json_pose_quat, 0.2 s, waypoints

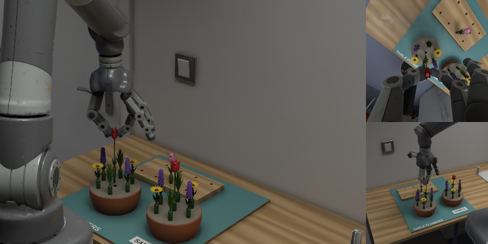R 465 252 1130, 2 -2 -100, 71 -70 3, 9, tips 0 -16 175, 30 95 176, 0 16 176, -30 99 175. Base. Camera -396 -878 1724, 65 66 -37, 72 -69 3
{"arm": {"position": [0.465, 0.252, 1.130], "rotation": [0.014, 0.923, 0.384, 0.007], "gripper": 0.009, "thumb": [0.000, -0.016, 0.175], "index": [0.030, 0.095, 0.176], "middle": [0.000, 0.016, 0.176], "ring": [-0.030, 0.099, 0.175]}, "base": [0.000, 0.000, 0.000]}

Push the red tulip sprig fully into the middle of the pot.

{"arm": {"position": [0.469, 0.259, 1.126], "rotation": [0.024, 0.923, 0.384, 0.008], "gripper": 0.000, "thumb": [0.000, 0.008, 0.163], "index": [0.030, 0.095, 0.175], "middle": [0.000, -0.021, 0.157]}}
